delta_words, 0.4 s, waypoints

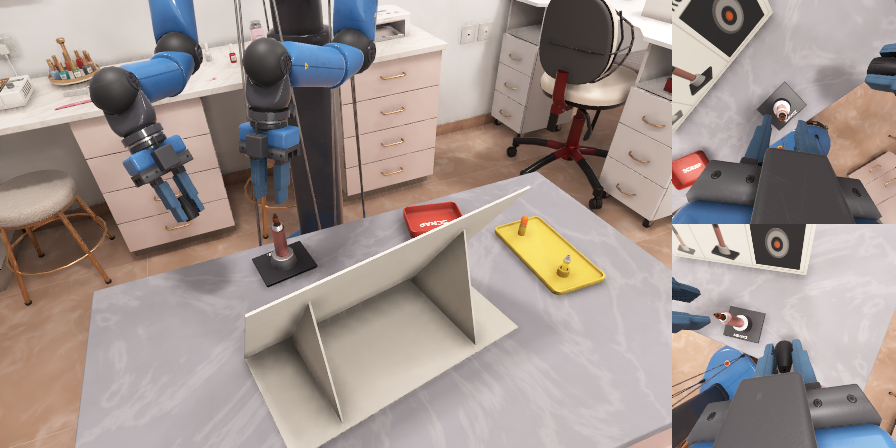R -293 454 630, 37 88 -31, -64 0 -77, 25. L -150 453 668, -11 97 -22, -89 1 46, 34. Base. Camera 630, -4 62 78, 100 7 0

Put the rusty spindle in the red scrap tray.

R left 4 down 2 near 2 cw 1 close 24 L down 50 near 1 tipaway 0 B500500500
